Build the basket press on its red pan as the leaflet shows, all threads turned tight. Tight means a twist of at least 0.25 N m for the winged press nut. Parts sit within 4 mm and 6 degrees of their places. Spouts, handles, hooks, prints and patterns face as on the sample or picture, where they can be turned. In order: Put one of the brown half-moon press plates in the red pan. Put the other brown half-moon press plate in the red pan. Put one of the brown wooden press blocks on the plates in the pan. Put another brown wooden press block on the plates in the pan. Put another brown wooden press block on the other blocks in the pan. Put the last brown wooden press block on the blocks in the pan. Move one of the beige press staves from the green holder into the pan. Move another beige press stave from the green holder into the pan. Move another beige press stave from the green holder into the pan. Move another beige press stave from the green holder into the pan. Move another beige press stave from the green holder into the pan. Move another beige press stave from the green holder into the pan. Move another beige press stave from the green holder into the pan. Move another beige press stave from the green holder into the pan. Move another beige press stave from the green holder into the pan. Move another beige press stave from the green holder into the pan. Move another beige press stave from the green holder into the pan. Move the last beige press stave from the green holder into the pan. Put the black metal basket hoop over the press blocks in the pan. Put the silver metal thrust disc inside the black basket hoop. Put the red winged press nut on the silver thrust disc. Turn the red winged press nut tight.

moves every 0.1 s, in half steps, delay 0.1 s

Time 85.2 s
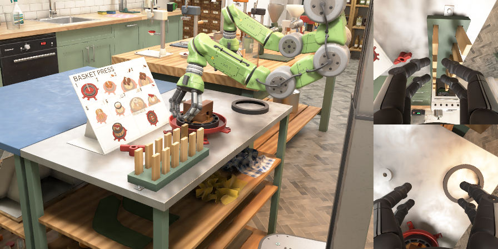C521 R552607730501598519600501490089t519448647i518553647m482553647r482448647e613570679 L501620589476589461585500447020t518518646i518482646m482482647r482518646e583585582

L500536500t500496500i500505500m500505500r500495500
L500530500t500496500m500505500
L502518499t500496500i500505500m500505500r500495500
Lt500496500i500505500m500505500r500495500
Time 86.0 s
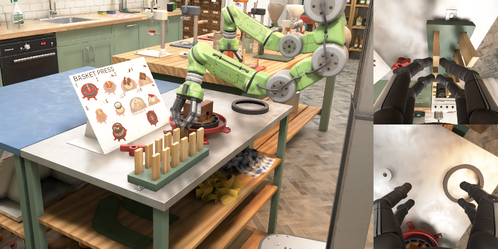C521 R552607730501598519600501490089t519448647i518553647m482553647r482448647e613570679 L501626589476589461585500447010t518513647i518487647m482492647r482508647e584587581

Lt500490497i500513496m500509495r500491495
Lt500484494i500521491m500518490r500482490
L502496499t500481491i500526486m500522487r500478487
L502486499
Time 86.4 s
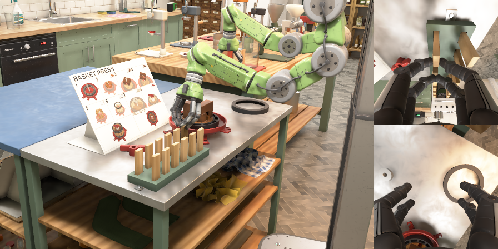C521 R551607730501598519600501490089t519448647i518553647m482553647r482448647e613570679 L501626589476589461585500447007t518511647i518489647m482495645r482505645e584587581

L502474499i500526486
L503464501t500483492r500479489
L500460504500502500500
L494460520501504502500
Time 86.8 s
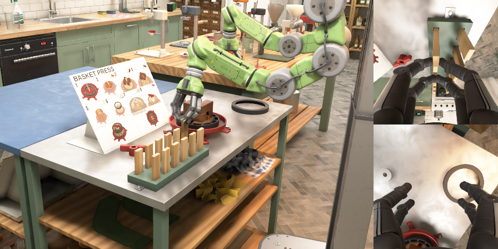C521 R551607729501598519600501490089t519448647i518553647m482553647r482448647e613570679 L501619589476589462585500447006t518511646i518489647m482495645r482505645e583585582

L489460542501508502500
L483464567500512500500
L478472585498516501500
L474478597501518502500
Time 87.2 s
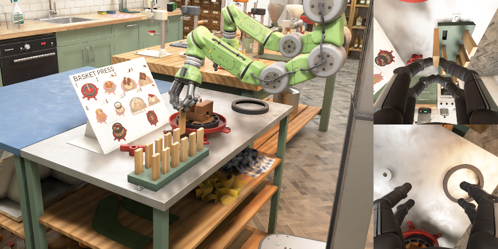C521 R552607729501598519600501490089t519448647i518553647m482553647r482448647e613570679 L498613600473589463581500441006t518511646i518489647m482495645r482505645e579582586

L475480599501518502500
L478482599501518502500
L480486600501520502500e474470549
L487488600501520502500
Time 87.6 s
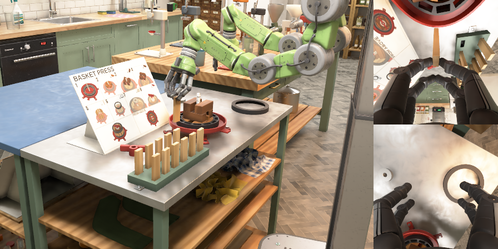C521 R551607730501598519600501490089t519448647i518553647m482553647r482448647e613570679 L492609622468589467572500431006t518511646i518489647m482495645r482505645e572577597

L497490601503522501500
L511494600503522501500
L528496596503524501500
L544504585502524499500
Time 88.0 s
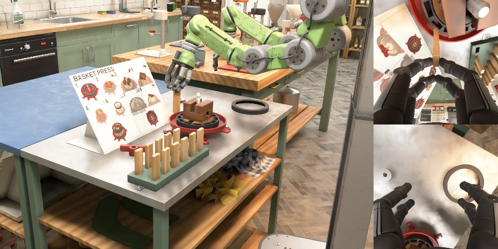C521 R551607730501598519600501490089t519448647i518553647m482553647r482448647e613570679 L493608647462589473559501419006t518511646i518489647m482495645r482505645e569571610

L553512573502522499500
L549516552502516499500
L538516530502512499500
L519510512
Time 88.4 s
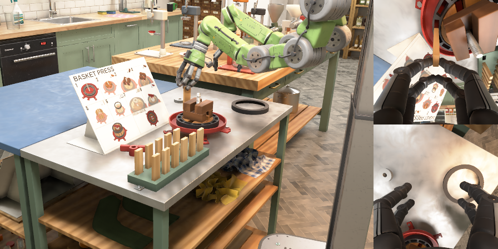C521 R552607730501598519600501490089t519448647i518553647m482553647r482448647e613570679 L503611660460589478548500412006t518511646i518489647m482495645r482505645e574572613

L506502501500502500500
L501498497
hold
L502500496
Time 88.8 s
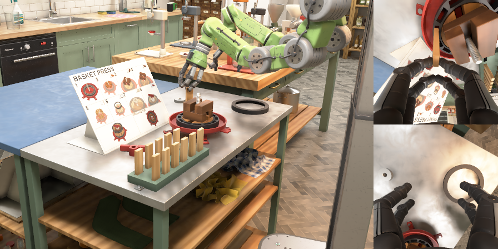C521 R551607730501598519600501490089t519448647i518553647m482553647r482448647e613570679 L503611660460589479547500412006t518511646i518489647m482495645r482505645e574573613

L502504496501502497500
L502508496
L501508494
L501510497
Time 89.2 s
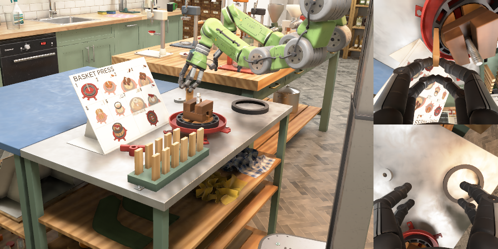C521 R552607730501598519600501490089t519448647i518553647m482553647r482448647e613570679 L503613660461589479546500411006t518511646i518489647m482495645r482505645e574573613

L501516497
L501522497
L502524496
L501518497
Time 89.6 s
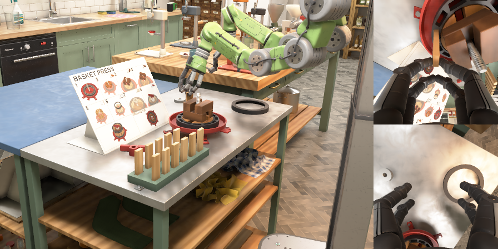C521 R552607730501598519600501490089t519448647i518553647m482553647r482448647e613570679 L503617660461590479546500411006t518511646i518489647m482495645r482505645e574575613

L501510497
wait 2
L502500499t500487495i500520491m500516492r500484492
Lt500496498i500507497m500506497r500494497
Lt500501500i500499500m500499500r500501500
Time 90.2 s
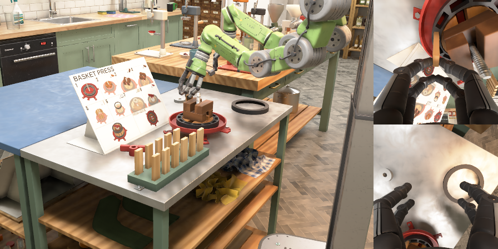C521 R552607730501598519600501490089t519448647i518553647m482553647r482448647e613570679 L503619660461590479546500411008t518512647i518488647m482494645r482506645e574576613

L501498497t500501500i500499500m500499500r500501500
L501482497t500501500i500498500m500499500r500502500
L502464492500498500500t500502500i500498500m500498500r500502500
L501454476500494500500t500506500i500495500m500493500r500507500
L502454454500492500500m500491501r500509501
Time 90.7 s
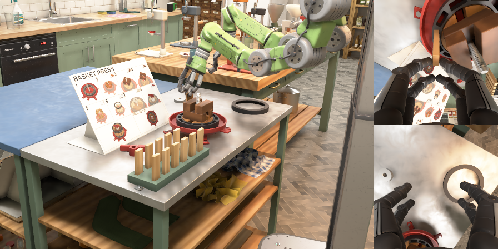C521 R551607730501598519600501490089t519448647i518553647m482553647r482448647e613570679 L503616660461590479547500412012t518514647i518486647m482492646r482508646e574574613

L504466427500486500500t500503500m500492501
L509478405500482500500r500505501
L514490394497480499500m500497500
L518500394497478499500
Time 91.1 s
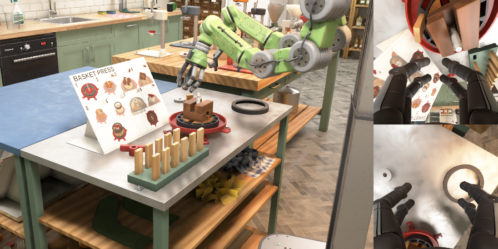C521 R552607730501598519600501490089t519448647i518553647m482553647r482448647e613570679 L504608643463590475556501417021t518518647i518482647m482484647r482517647e577576602

Re498502501 L521508395498478501500r500501500e529512444
L521512395498478501500
L521514395497478499500
L523518393499478498500
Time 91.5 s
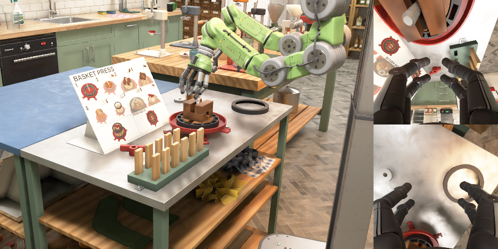C521 R552607730501598519600501490089t519448647i518553647m482553647r482448647e613570679 L508609620467589470568501427021t518518647i518482647m482482646r482518647e584580590

L523520393500478500500
L524522395498478501500
L523526398497480499500
L522530403497480499500
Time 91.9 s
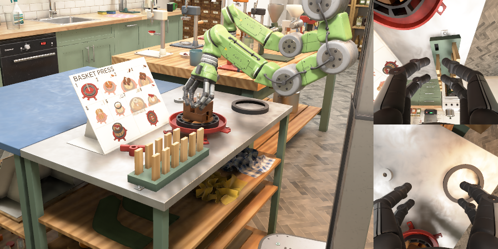C521 R552607729501598519600501490089t519448647i518553647m482553647r482448647e613570679 L513614598472589465579501438021t518518647i518482647m482482646r482518647e593584580

L518536420497484499500
L514540444498488501500
L507540470
L502534489t500496500i500504500m500502500r500497500
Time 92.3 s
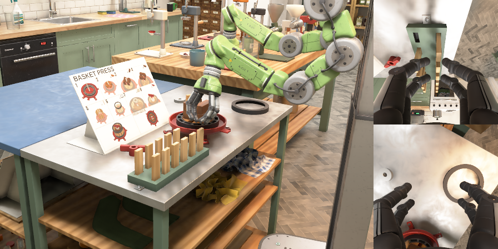C521 R552607729501598519600501490089t519448647i518553647m482553647r482448647e613570679 L516622583476589462585500447021t518518647i518482647m482482646r482518647e598589575

L501522497t500494500i500506500m500504500r500495500
L502512499t500494500i500506500m500504500r500495500
L502504499500500500500t500494500i500506499m500505500r500495500
Lt500494500i500507499m500505500r500495500
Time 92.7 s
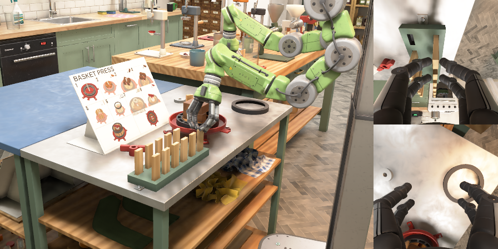C521 R551607730501598519600501490089t519448647i518553647m482553647r482448647e613570679 L516626583476589462585500447011t518513647i518486647m482485646r482514647e599590575

Lt500499499i500501499m500505500r500495500
Lm500505500r500495500
Lm500505500r500495500
Lm500505500r500495500
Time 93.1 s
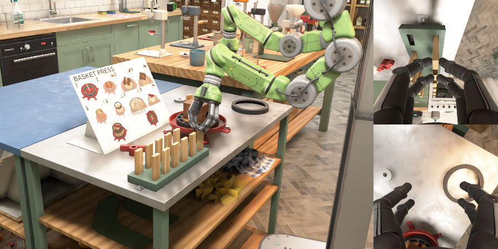C521 R552607729501598519600501490089t519448647i518553647m482553647r482448647e613570679 L516626583476589462585500447010t518512647i518486647m482491647r482508647e599590575

Lt500496499i500505498m500504498r500496498
Lt500490496i500515494m500512494r500487493
L502496499t500484492i500523489m500520488r500479487
L502486499t500483492i500525488m500522487r500477487
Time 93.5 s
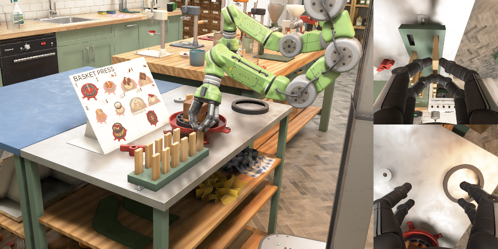C521 R551607729501598519600501490089t519448647i518553647m482553647r482448647e613570679 L516626583476589461585500447008t518511646i518487646m482494646r482506646e599590575

L503474501r500478487
L503466501
L505462504500502500500
L512460523500508500500
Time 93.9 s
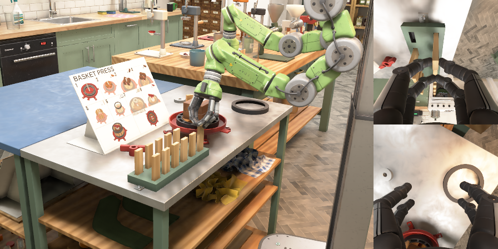C521 R551607729501598519600501490089t519448647i518553647m482553647r482448647e613570679 L516622583476589462585500447006t518510646i518488646m482494645r482505645e598588575

L521460544502512499500
L530464566502520499500
L536468584502526499500
L540474593502528499500
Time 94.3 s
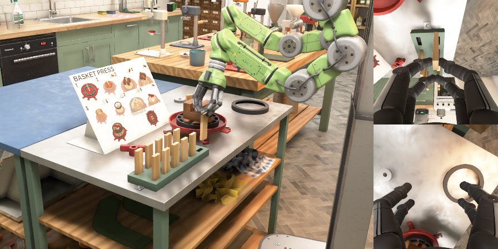C521 R551607729501598519600501490089t519448647i518553647m482553647r482448647e613570679 L521613594471589465578500437006t518510646i518488646m482494645r482505645e599584576

L541478595502528496500
L538482594502528496500
L537482597503528498500
L537482597503530498500
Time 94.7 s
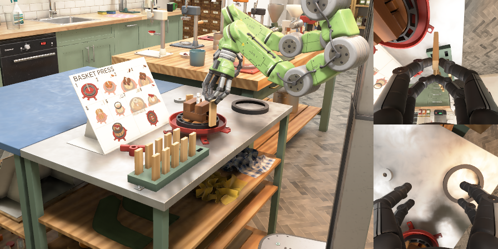C521 R552607730501598519600501490089t519448647i518553647m482553647r482448647e613570679 L529608615466590473563500422006t518510646i518488646m482494645r482505645e598581581

L536484595503530498500
L533486597503532498500
L525488600502532499500
L510492598502534499500
